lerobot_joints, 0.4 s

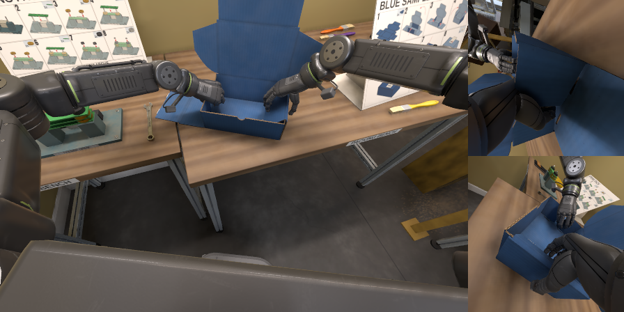R joints 99 34 -112 81 130 -48 -52, 563 -90 53, 0 0 -100, 15 99 0, 57, tips 13 6 104, 18 74 105, 3 77 106, -10 73 102, -23 73 92. L joints 86 44 -101 89 110 -29 -81, 608 115 26, 59 -8 -80, 14 99 0, 0, tips 15 -30 102, 18 -39 105, 6 -39 103, -10 -38 101, -23 -39 91. Torso joints 690. Base. Head 6 57. Camera 120 7 466, 54 5 -84, 10 -99 0
{"right_j1.pos": 99.4, "right_j2.pos": 34.4, "right_j3.pos": -112.3, "right_j4.pos": 81.3, "right_j5.pos": 130.0, "right_j6.pos": -47.7, "right_j7.pos": -52.3, "right_grip.pos": 71, "right_thumb_x.pos": 12.6, "right_thumb_y.pos": 6.2, "right_thumb_z.pos": 104.3, "right_index_x.pos": 17.6, "right_index_y.pos": 74.3, "right_index_z.pos": 104.9, "right_middle_x.pos": 3.3, "right_middle_y.pos": 77.1, "right_middle_z.pos": 105.8, "right_ring_x.pos": -10.5, "right_ring_y.pos": 73.1, "right_ring_z.pos": 102.3, "right_little_x.pos": -22.9, "right_little_y.pos": 73.2, "right_little_z.pos": 91.8, "left_j1.pos": 86.0, "left_j2.pos": 44.5, "left_j3.pos": -101.2, "left_j4.pos": 89.2, "left_j5.pos": 110.4, "left_j6.pos": -28.8, "left_j7.pos": -80.9, "left_grip.pos": 0, "left_thumb_x.pos": 14.5, "left_thumb_y.pos": -29.8, "left_thumb_z.pos": 102.2, "left_index_x.pos": 17.8, "left_index_y.pos": -39.4, "left_index_z.pos": 104.5, "left_middle_x.pos": 6.1, "left_middle_y.pos": -39.1, "left_middle_z.pos": 102.6, "left_ring_x.pos": -10.1, "left_ring_y.pos": -37.8, "left_ring_z.pos": 100.8, "left_little_x.pos": -22.5, "left_little_y.pos": -38.6, "left_little_z.pos": 91.1, "t1.pos": 689.5, "forward.pos": 0.0, "left.pos": 0.0, "turn_left.pos": 0.0, "pan.pos": 5.8, "tilt.pos": 57.3}

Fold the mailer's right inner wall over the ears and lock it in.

{"right_j1.pos": 97.9, "right_j2.pos": 34.3, "right_j3.pos": -112.0, "right_j4.pos": 79.9, "right_j5.pos": 129.9, "right_j6.pos": -47.8, "right_j7.pos": -53.5, "right_grip.pos": 55, "right_thumb_x.pos": 12.7, "right_thumb_y.pos": 15.2, "right_thumb_z.pos": 104.3, "right_index_x.pos": 17.6, "right_index_y.pos": 66.7, "right_index_z.pos": 105.0, "right_middle_x.pos": 3.3, "right_middle_y.pos": 73.7, "right_middle_z.pos": 104.9, "right_ring_x.pos": -10.5, "right_ring_y.pos": 72.1, "right_ring_z.pos": 102.3, "right_little_x.pos": -22.8, "right_little_y.pos": 69.3, "right_little_z.pos": 91.7, "left_j1.pos": 84.6, "left_j2.pos": 44.7, "left_j3.pos": -101.0, "left_j4.pos": 89.1, "left_j5.pos": 110.0, "left_j6.pos": -26.8, "left_j7.pos": -82.4, "left_grip.pos": 0, "left_thumb_x.pos": 17.0, "left_thumb_y.pos": -56.8, "left_thumb_z.pos": 87.8, "left_index_x.pos": 14.5, "left_index_y.pos": -21.1, "left_index_z.pos": 94.0, "left_middle_x.pos": 4.6, "left_middle_y.pos": -34.0, "left_middle_z.pos": 99.7, "left_ring_x.pos": -9.4, "left_ring_y.pos": -36.1, "left_ring_z.pos": 100.0, "left_little_x.pos": -22.6, "left_little_y.pos": -39.0, "left_little_z.pos": 91.1, "t1.pos": 688.9, "forward.pos": -0.1, "left.pos": 0.0, "turn_left.pos": 0.0, "pan.pos": 5.8, "tilt.pos": 57.3}
